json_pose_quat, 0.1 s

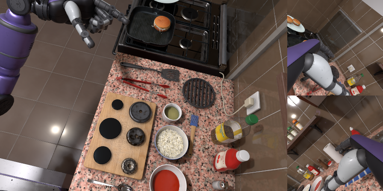R 724 -83 232, 37 91 -19, 93 -37 4, 168, tips 26 -18 216, 37 182 218, 7 183 219, -22 184 213, -49 181 180. L 503 777 311, 87 -48 -12, -48 -88 5, 113, tips 27 14 217, 26 -173 219, 11 -76 130, -18 -70 115, -37 -68 105. Camera 679 238 889, 2 46 -89, 97 20 13
{"right": {"position": [0.724, -0.083, 0.232], "rotation": [0.343, -0.631, -0.443, -0.537], "gripper": 0.168, "thumb": [0.026, -0.018, 0.216], "index": [0.037, 0.182, 0.218], "middle": [0.007, 0.183, 0.219], "ring": [-0.022, 0.184, 0.213], "little": [-0.049, 0.181, 0.180]}, "left": {"position": [0.503, 0.777, 0.311], "rotation": [0.183, 0.731, -0.167, 0.636], "gripper": 0.113, "thumb": [0.027, 0.014, 0.217], "index": [0.026, -0.173, 0.219], "middle": [0.011, -0.076, 0.130], "ring": [-0.018, -0.070, 0.115], "little": [-0.037, -0.068, 0.105]}}

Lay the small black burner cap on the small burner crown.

{"right": {"rotation": [0.343, -0.631, -0.442, -0.537]}, "left": {"position": [0.508, 0.760, 0.290], "rotation": [0.179, 0.750, -0.178, 0.612], "gripper": 0.098, "thumb": [0.026, 0.002, 0.217], "index": [0.026, -0.160, 0.219], "ring": [-0.018, -0.070, 0.116], "little": [-0.036, -0.068, 0.105]}}
